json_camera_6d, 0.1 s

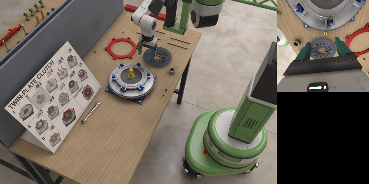R 53 -228 1606, -1 62 78, -93 -30 23, 79. Base. Camera 1250, 0 -62 -79
{"arm": {"position": [0.053, -0.228, 1.606], "rotation": [-0.376, 0.724, -0.579, -0.927, -0.300, 0.228], "gripper": 0.079}, "base": [0.000, 0.000, 0.000]}

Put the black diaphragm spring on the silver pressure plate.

{"arm": {"position": [0.061, -0.267, 1.648], "rotation": [-0.274, 0.753, -0.598, -0.962, -0.219, 0.165], "gripper": 0.079}, "base": [0.000, 0.000, 0.000]}
